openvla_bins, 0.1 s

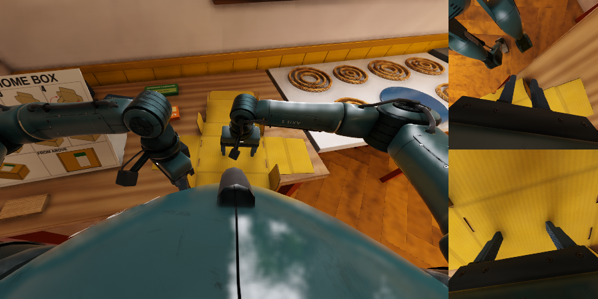R 49 10 577, 0 51 86, -100 -3 2, 90. L -116 88 416, 3 70 71, -72 -48 50, 30. Base. Head 3 55. Camera 490, 0 -58 -81

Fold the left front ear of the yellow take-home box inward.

128 128 128 128 128 128 210 131 134 129 128 145 146 70 128 128 128 128 128
